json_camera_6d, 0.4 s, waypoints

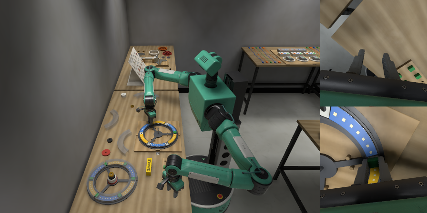R -75 125 1661, 1 82 58, -49 -50 71, 21. L 62 432 1074, 0 82 58, -60 -46 65, 39. Base. Camera 1104, -1 -82 -58
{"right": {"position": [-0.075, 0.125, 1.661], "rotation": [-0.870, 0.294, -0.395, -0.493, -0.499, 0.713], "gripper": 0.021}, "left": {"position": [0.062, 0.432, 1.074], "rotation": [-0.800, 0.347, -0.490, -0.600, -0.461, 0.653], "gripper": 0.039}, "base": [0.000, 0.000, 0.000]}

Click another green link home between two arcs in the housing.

{"right": {"position": [-0.075, 0.136, 1.668], "rotation": [-0.870, 0.294, -0.395, -0.493, -0.498, 0.714], "gripper": 0.000}, "left": {"position": [0.062, 0.433, 1.074], "rotation": [-0.800, 0.347, -0.490, -0.600, -0.461, 0.654], "gripper": 0.039}, "base": [0.000, 0.000, 0.000]}
